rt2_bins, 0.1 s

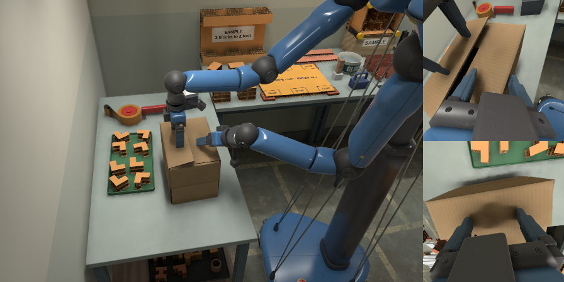R 655 -59 220, 1 1 -100, 18 -98 -1, 94. L 542 -44 199, 50 -58 -64, -86 -38 -33, 68. Base. Camera 611 912 1048, -6 -75 -66, -100 6 3

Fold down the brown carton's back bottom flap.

0 128 128 124 128 128 128 0 128 128 128 128 128 128 71 128 128 128
